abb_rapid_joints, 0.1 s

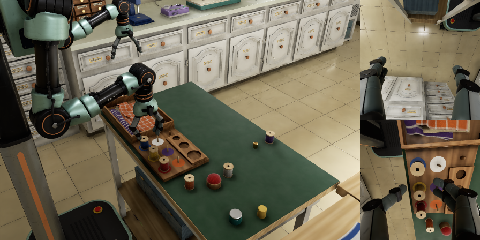R joints -20 6 123 6 -103 3, 306 -255 99, 0 0 -100, 100 0 0, 52, tips 0 -35 145, 12 34 146, -12 34 147. L joints 19 17 91 17 -109 0, 505 338 162, 0 0 -100, -100 0 0, 126, tips 0 75 145, 12 -74 147, -12 -74 146. Torso joints 872. Base. Camera -117 -1169 827, 44 71 -56, 84 -54 -2
T_ROB_R: MoveAbsJ [-19.9,5.8,123.3,5.5,-103.0,3.4], vmax, fine, tool0;
T_ROB_R: g_MoveTo 51.5;
T_ROB_R: Set_thumb [0.0,-34.9,145.4];
T_ROB_R: Set_index [11.5,33.7,146.5];
T_ROB_R: Set_middle [-11.5,33.9,146.6];
T_ROB_L: MoveAbsJ [18.5,16.7,91.0,16.6,-109.3,0.3], vmax, fine, tool0;
T_ROB_L: g_MoveTo 126.1;
T_ROB_L: Set_thumb [0.0,75.1,145.4];
T_ROB_L: Set_index [11.5,-73.6,147.1];
T_ROB_L: Set_middle [-11.5,-74.0,146.3];
Set_torso [871.5];
Set_base [0.0,0.0,0.0];

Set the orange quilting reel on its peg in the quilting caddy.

T_ROB_R: MoveAbsJ [-19.5,13.8,123.1,13.2,-102.5,7.9], vmax, fine, tool0;
T_ROB_R: g_MoveTo 51.6;
T_ROB_R: Set_thumb [0.0,-35.1,145.4];
T_ROB_R: Set_index [11.5,33.8,146.4];
T_ROB_R: Set_middle [-11.5,33.5,146.5];
T_ROB_L: Set_thumb [0.0,75.2,145.3];
T_ROB_L: Set_index [11.5,-73.5,147.2];
T_ROB_L: Set_middle [-11.5,-73.9,146.4];
Set_base [-0.1,-0.1,0.0];
